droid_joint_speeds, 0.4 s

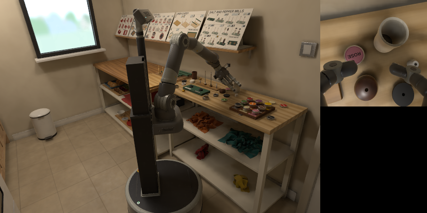R joints -50 23 -10 100 -37 40 126, 606 373 60, 52 4 -85, 22 -97 9, 53, tips 0 -39 162, 30 122 159, 0 37 164, -30 124 157. Torso joints 566. Base. Camera 3 -1243 675, 2 91 -42, 100 -5 -8

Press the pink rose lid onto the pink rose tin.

[-0.15, 0.31, -0.04, -0.31, -0.24, 0.14, 0.46, 0.65, 0.000, 0.000, 0.000, 0.000, 0.000, 0.000, 0.000, 0.000, 0.000, 0.000, 0.000, 0.000, 0.001, 0.000, 0.000, 0.000]
